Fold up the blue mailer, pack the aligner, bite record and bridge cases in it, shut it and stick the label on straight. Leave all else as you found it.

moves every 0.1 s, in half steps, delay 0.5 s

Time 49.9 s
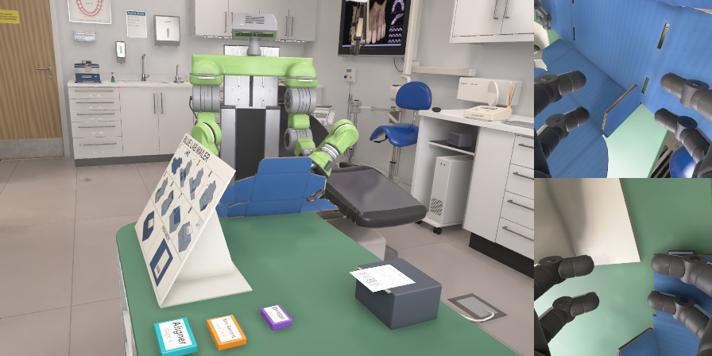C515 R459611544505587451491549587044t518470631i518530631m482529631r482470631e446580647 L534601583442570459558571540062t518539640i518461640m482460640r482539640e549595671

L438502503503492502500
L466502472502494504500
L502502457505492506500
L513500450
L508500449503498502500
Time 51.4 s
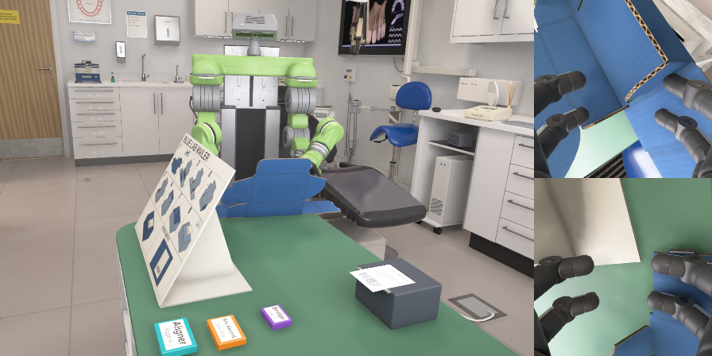C515 R459611544505587451491549587044t518470631i518530631m482529631r482470631e446580647 L524601582451571450541570559064t518541640i518461640m482460640r482539640e543598677

L470498507494530498500t500501500
L492498504497512498500
L516492502492506497500
L534486501485508494500t500502500
L543484502483510492500
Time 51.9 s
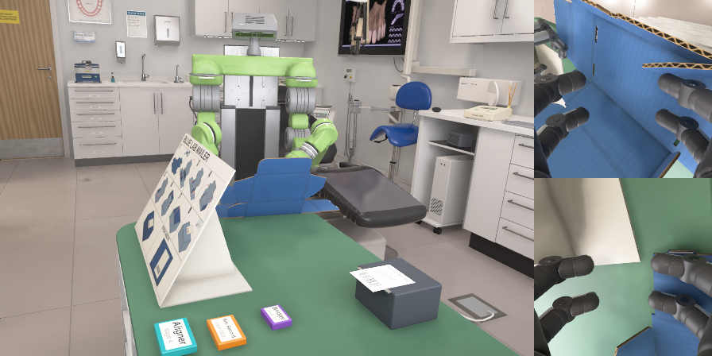C515 R459611544505587451491549587044t518470631i518530631m482530631r482470631e446580647 L509601584436571470565571527060t518537640i518461640m482460640r482539640e541594669

L542486504488506493500
L542492501
L540496497502500501500
L527498498
Ri500503500
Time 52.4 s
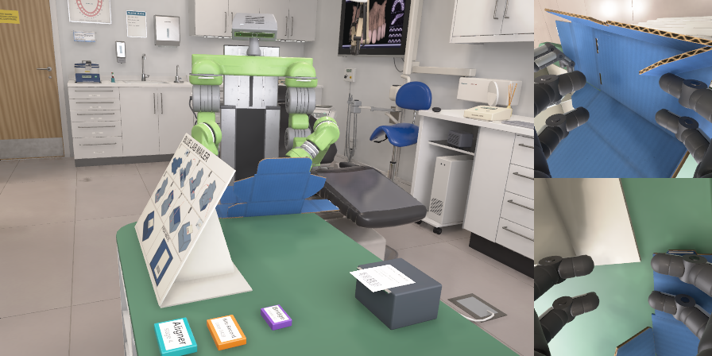C515 R459611544505587451491549587044t518470631i518530631m482530631r482470631e446580647 L514598585436571469571569512062t518539640i518461640m482460640r482539640e543594669

hold
hold
Ri500503501 L518500496503498502500
L535502494506498502500
L525502496504498501500
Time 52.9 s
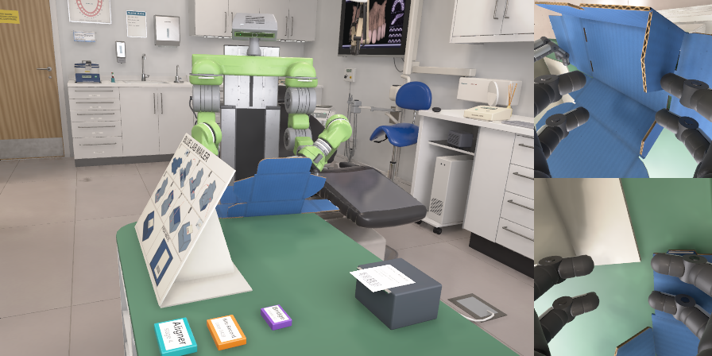C515 R459611544505587451491549587044t518470631i518530631m482530631r482470631e446580647 L522597585436570469571569511062t518539640i518461640m482460640r482539640e546592669

Rm500503501
hold
hold
L497504488505502496500t500496495i500506492m500506492r500494492
L496508475512502491500t500489491i500511491m500512491r500488491
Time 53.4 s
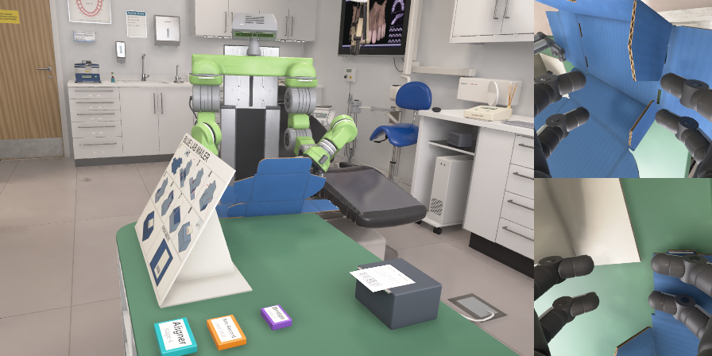C515 R459611544505587451491549587044t518470631i518530630m482530631r482470631e446580647 L527597584436571470570570514062t518539640i518461640m482460640r482539640e548590667

Ri500503501 L496508469513502490500t500489492i500511493m500512493r500488493
L493508470513502490500i500510497m500510497r500490497
L493508470513502490500t500497498
L494508471513502490500t500498500r500496500
L494508471513502490500t500497500m500502500
L496508472511502488500t500496500i500501500
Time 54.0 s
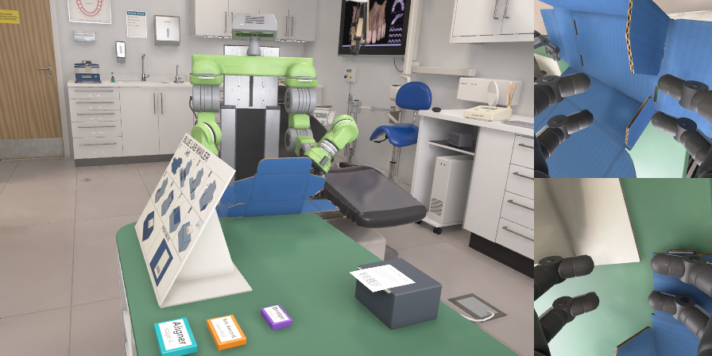C515 R459611544505587451491549587044t518470631i518530630m482530631r482470631e446580647 L527598581438575475573566517045t518531633i518469632m482469632r482530632e548586662

L495510476510502483500
Ri500503502 L495514484512502474500
L493514492511502466500
L494514498509502462500
L494514501507502460500
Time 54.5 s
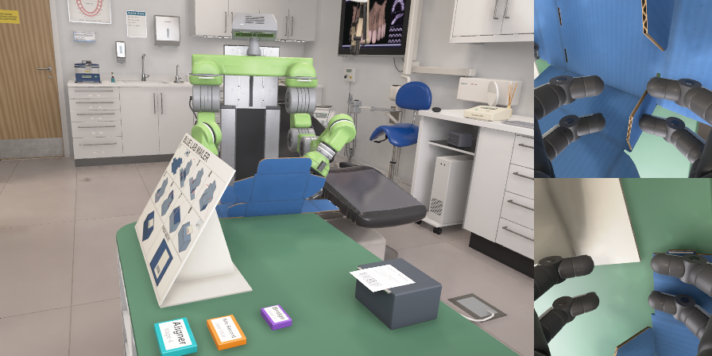C515 R459611544505587451491549587044t518470631i518530630m482530631r482470631e446580647 L526601573445582487579557523031t518525631i518477631m482477631r482522631e547577650

L499514502507502460500
L503512502510502460500
Ri500502501 L508508503509502462500
L505504504505500476500
hold
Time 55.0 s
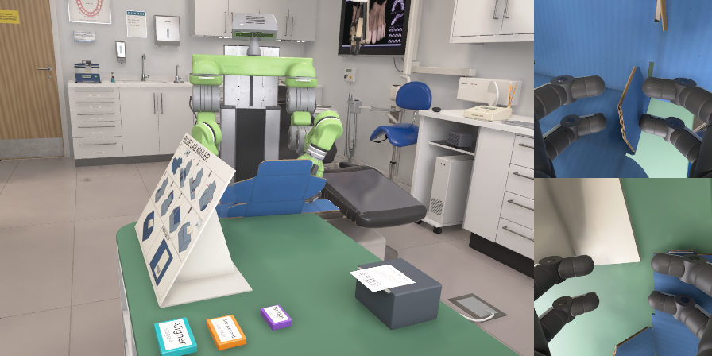C515 R459611544505587451491549587044t518470631i518530631m482530631r482470631e446580647 L525606570470595498592530526029t518522631i518478631m482478631r482522631e539571643

L500500500
hold
Rm500503501
hold
hold
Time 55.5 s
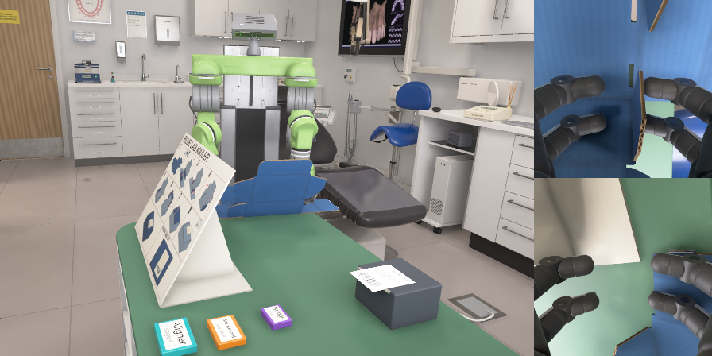C515 R459611544505587451491549587044t518470631i518530631m482530631r482470631e446580647 L527608570498600505597500526029t518522631i518478631m482478631r482522631e533567641

Ri500502500 L502500501
Le502468511
L500502503
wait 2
L500498500
L502498501t500496500i500505500m500505500r500495500
hold
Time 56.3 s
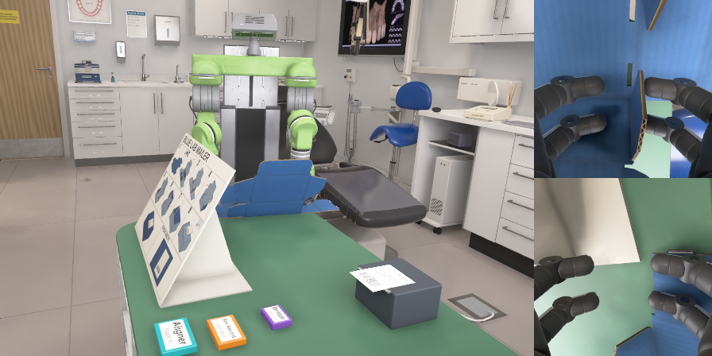C515 R459611544505587451491549587044t518470631i518530630m482530631r482470631e446580647 L527608570498600505597500526029t518522631i518478631m482478631r482522631e533568641

Ri500503501 L504500501t500496500i500505500m500505500r500495500
Re500514507 L504500501t500497500i500505500m500505500r500495500e502494501
L504500501t500497500i500505500m500505500r500495500e502492504
Re500512507 L506500502t500497500i500505500m500505500r500495500e502494501
Ri500503502e500516507 L505500504t500496500i500505500m500505500r500497500e502496501
Re501518506 L503500502t500496500i500505500m500505500r500501500e502494501
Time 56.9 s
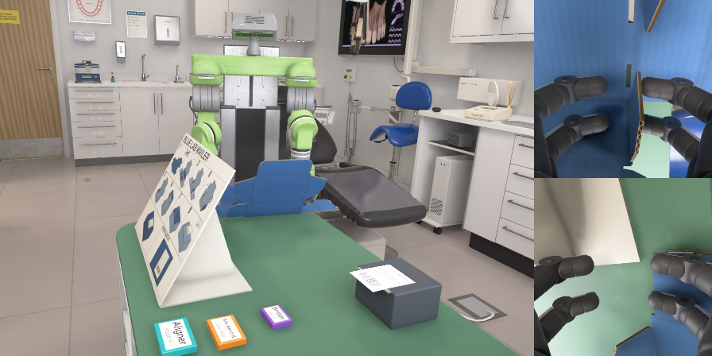C515 R459611544505587451491549587044t518470631i518530630m482530631r482470631e446580647 L527608571498600505597501526021t518519631i518482631m482482631r482518631e533568641

Re501518506 L503500502498500499500t500496500i500505500m500505500e500496503
Re501518506 Lt500496500i500505500m500505500e501500506
L500500503491500498500t500496500i500505500m500505500
L498502506481500496500t500498500m500501500e496536535
Re501504508 L497504510472500491500t500497498i500505497m500506496r500494497
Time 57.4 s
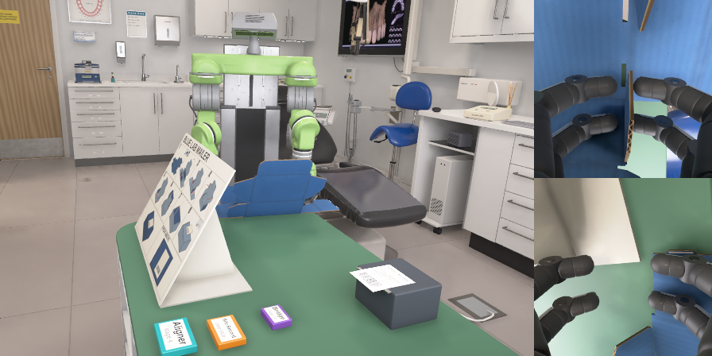C515 R459611544505587451491549587044t518470631i518530631m482530631r482470631e446581647 L529608571498600505597501526009t518514631i518489631m482489631r482512631e534566642

L498508513467500490500t500494495i500510493m500511492r500488494
Ri500503501 L498508513464500491500t500491493i500513490m500514489r500485491
L499510512463500492500m500513491r500490494
L498508509470500493500
hold
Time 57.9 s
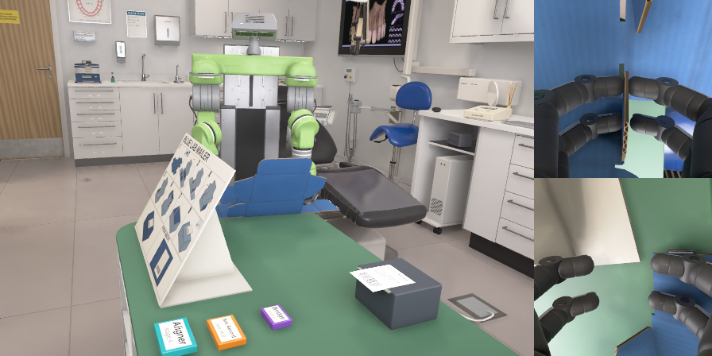C515 R459611544505587451491549587044t518470631i518530631m482530631r482470631e446581647 L529609572501600495597500525000t518510632i518494631m482493632r482514631e533573649

hold
L500500500
hold
L500500500502500501500t500496498i500507496m500507496r500495498
L501498498509500502500t500500499i500501500m500501500r500499500
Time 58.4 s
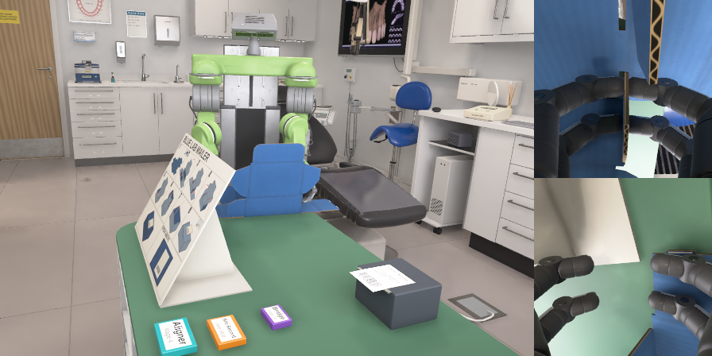C515 R459611544505587451491549587044t518470631i518530631m482530631r482470631e446581647 L528611574509593465597500525000t518509630i518495630m482495630r482509629e531589662

Ri500503500 L502496497513500502500t500501500i500499500m500499500r500501500
L501496496513500502500t500502500i500498500m500498500r500502500
L501498496512500504500t500502500i500498500m500498500r500502500
Ri500503501m500502501 L501498496512500504500t500503500i500497500m500497500r500503500
L498498503515500504500t500508500i500489500m500489500r500509501
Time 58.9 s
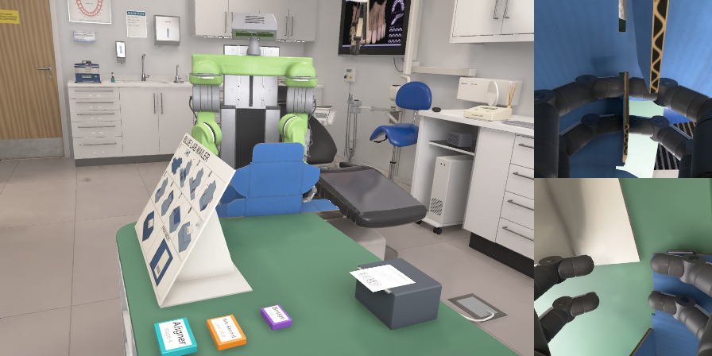C515 R459611544505587451491549587044t518470631i518530631m482530631r482470631e446581647 L528610574508594468597500525000t518510630i518495630m482495630r482510629e531588661

L495500514516500505500t500510500i500486500m500486500r500511501
L493502522516500505500r500508501
L491502526518500503500t500503500r500503501
L491504526519500504500
L491504526519500504500
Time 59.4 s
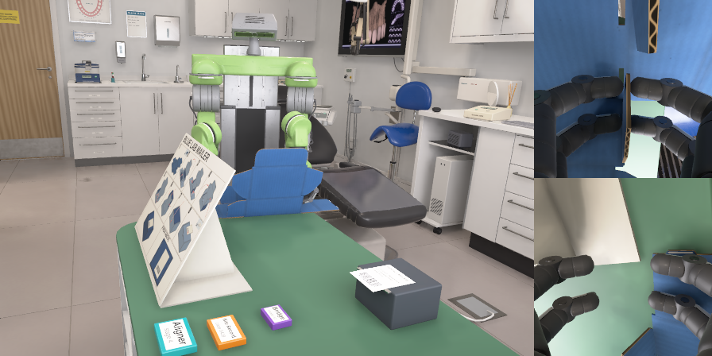C515 R459611544505587451491549587044t518470631i518530630m482530631r482470631e446581647 L529610573505598481597500525009t518515630i518489630m482489631r482514629e532580655

Ri500504502 L493504520515500504500
hold
hold
hold
L500500503t500496500i500503500m500503500r500497500
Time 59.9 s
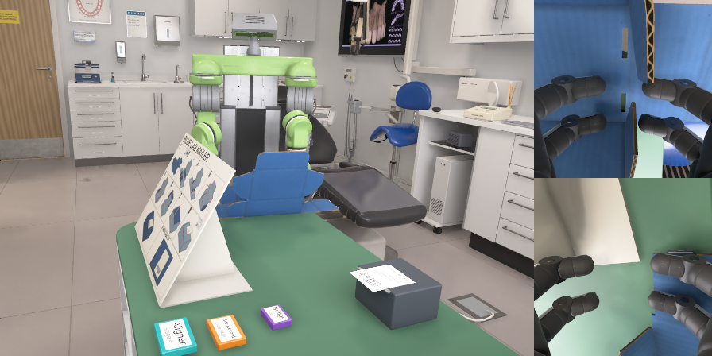C515 R459611544505587451491549587043t518470631i518529630m482530631r482470631e446581647 L526611580500600497597500525028t518522630i518478630m482478631r482522631e532573655

L502502504t500494500i500505500m500505500r500495500
L503502502m500505500r500495500
L503502502t500497500i500505500m500505500r500495500
Lt500498500i500505500m500505500r500495500
Lt500498500i500505500m500505500r500495500
Lt500497500i500505500m500505500r500495500
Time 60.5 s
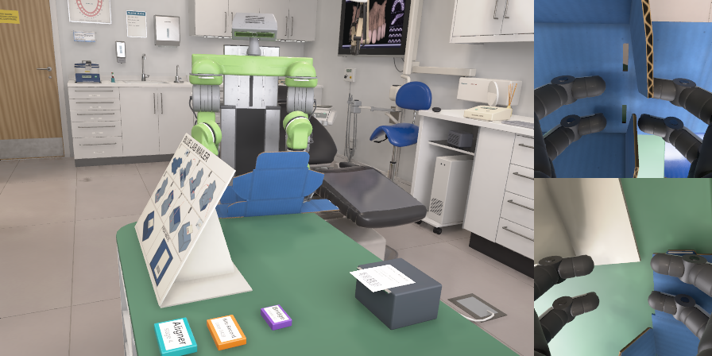C515 R459611544505587451491549587044t518470631i518530631m482530631r482470631e446581647 L526611582500600500597500525024t518520630i518480630m482479631r482520631e532572655

L502502501t500496500i500505500m500505500r500495500
Lt500496500i500505500m500505500r500495500
Lt500496500i500505500m500505500r500495500
Lt500496500i500505500m500505500r500495500
L497502500t500496500m500500499r500500499
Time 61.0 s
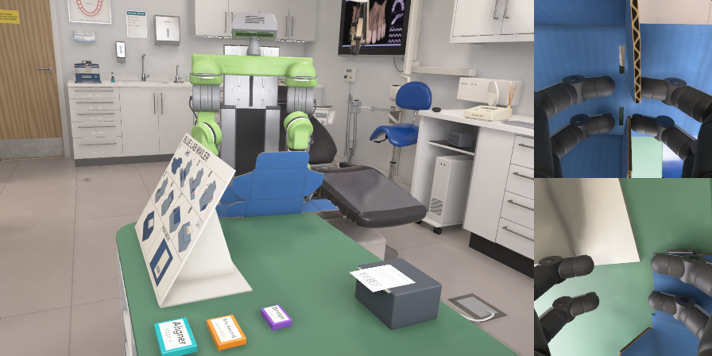C515 R459611544505587451491549587044t518470631i518530631m482530631r482470631e446581647 L526612582499600500597501525012t518515630i518487630m482487631r482513631e532573655

L499508502t500499499i500502498m500504497r500496497
L500516500t500498497i500505496m500507495r500493495
L500522500t500496496i500508494m500509495r500491495
L502524501i500507496
Ri500504501 L502526501r500492497
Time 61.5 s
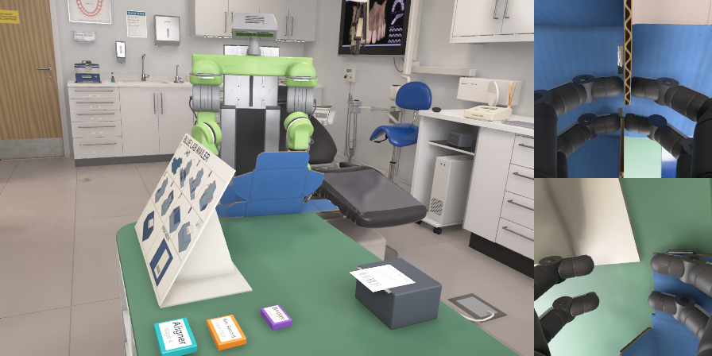C515 R459611544505587451491549587044t518470631i518530631m482530631r482470631e446581647 L526612582499600500597501525000t518509631i518493631m482492632r482508632e533573655

L500526500t500497499i500505498
L500526500t500498499i500504498r500492497
L499532502
L500532503
Rm500504502 L500532503
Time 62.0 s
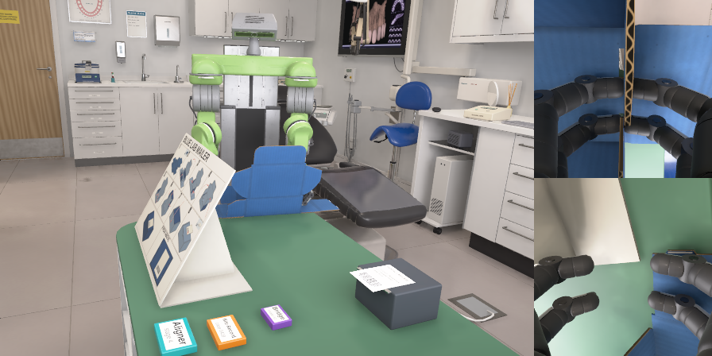C515 R459611544505587451491549587043t518470631i518529631m482529631r482470631e446581647 L526616582500600500597501525000t518508628i518497628m482493630r482507629e533576655

hold
hold
R502494501501502498500t500496503i500511505m500510505r500495504
R505472504506504492500t500493508i500517511m500516511r500491509
R511466508519510472500m500512509r500492508
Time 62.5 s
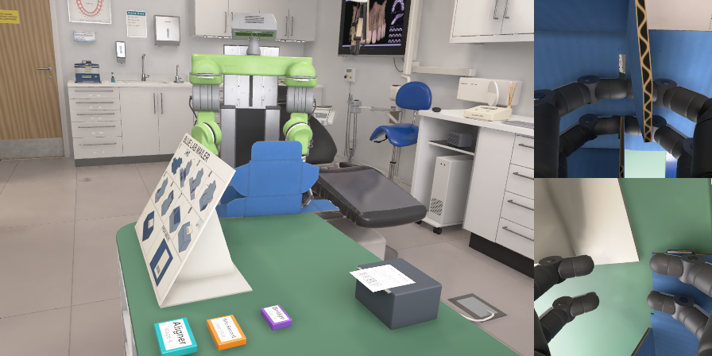C515 R459611544505587451491550586043t518470631i518529631m482529631r482470631e446581647 L526616582500600498597501525000t518508627i518497627m482493628r482507628e533577656

R518478516535518454500i500502504m500502504
R520490520541522446500t500499502i500495500m500496500
R520496523543522442500m500496499
R519500524546522442500t500499500i500497499e464472471
R522500524546522442500t500498500m500499499e466494472
R528502523544520445500e470512480 Le500512500
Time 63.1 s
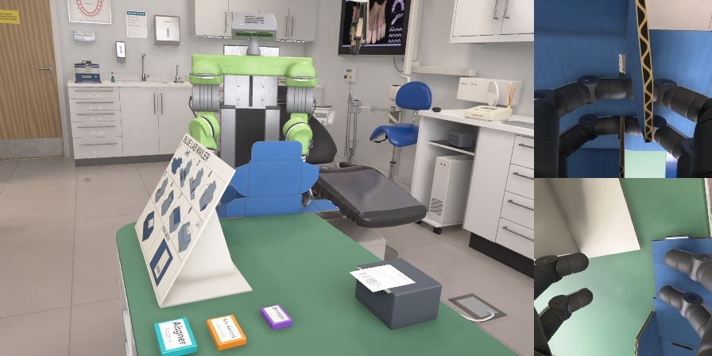C515 R461606546515590460503540592066t518463638i518545641m482544641r482461639e443573642 L526616582500600498597501525000t518508627i518497627m482493628r482507628e533577656

R534502525540518450500
R550502523525512466500
R562500521512508487500
R544496525524516495500
R515492534541526498500
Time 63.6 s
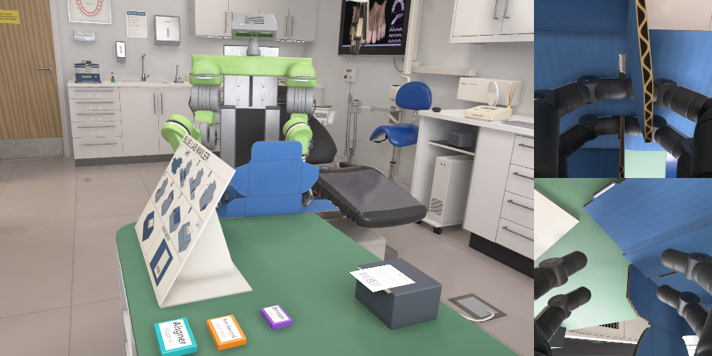C515 R468605554556582489532490594062t518462640i518539640m482539640r482461640e435568635 L526616582500600498597501525000t518508627i518497627m482493628r482507628e533577656

R503492542551530498500
R506490545553530500500
R520492540547534500500
R536494532540538503500
R549496522533532502500
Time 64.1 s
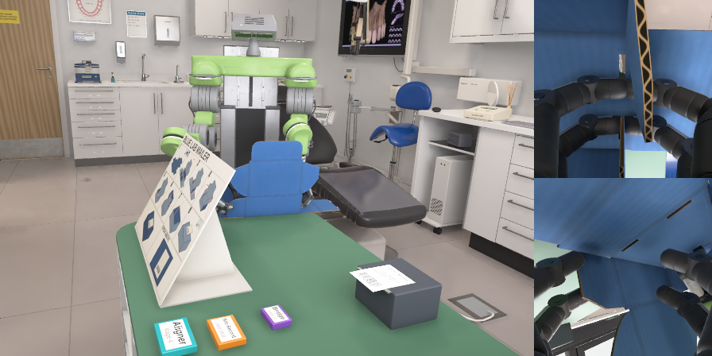C515 R479604562570571498542460582064t518459640i518539640m482539640r482461640e437568639 L526616582500600498597501525000t518508627i518497627m482493628r482507628e533577656

R554498511524524501500
R557498500517516500500r500502500
R556500492513510500500
R557500488508508499500
R552500487
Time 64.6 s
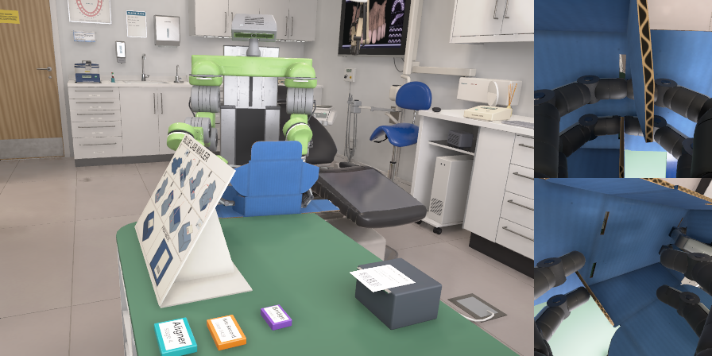C515 R484602573570571505563434541062t518461640i518539640m482539640r482460640e440564646 L526616582500600498597501525000t518508627i518497627m482493628r482507628e533577656

R532500491500502500500
R508500496500502500500
R484500505503502500500
R466500509504504501500
R455502504506508499500
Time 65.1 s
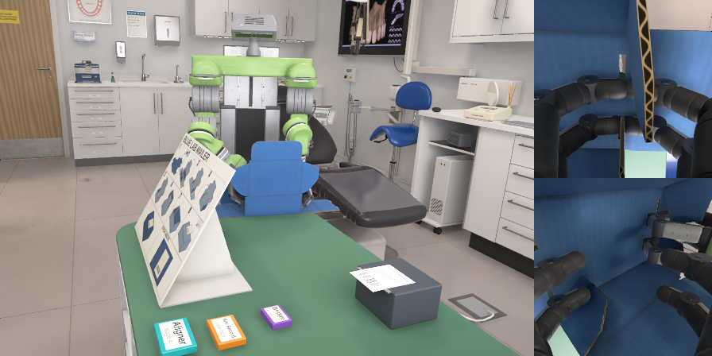C515 R499601572570571506568430524062t518461640i518539640m482539640r482461640e446564644 L526616582500600498597501525000t518508627i518497627m482493628r482507628e533577656

R451500496507512500500
R451500488509516502500
R448500483510518500500r500499500
R435498484510526500500
R421494486510534500500
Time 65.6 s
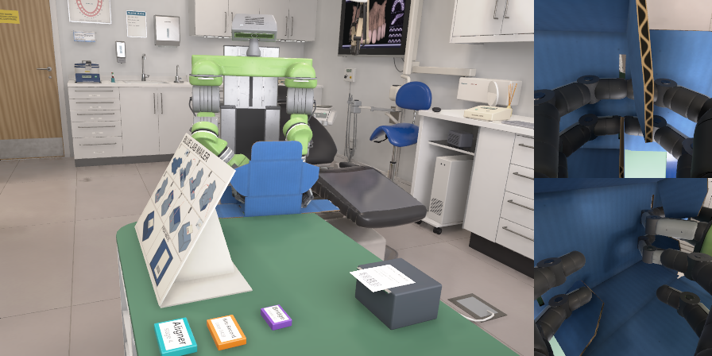C515 R497601573570571505569430520062t518461640i518539640m482539640r482462640e444564646 L526616582500600498597501525000t518508627i518497627m482493628r482507628e533577656

R416490495511540498500
R421492508511544498500
R449498542511544498500
R485502566508540499500
R527502558506526499500
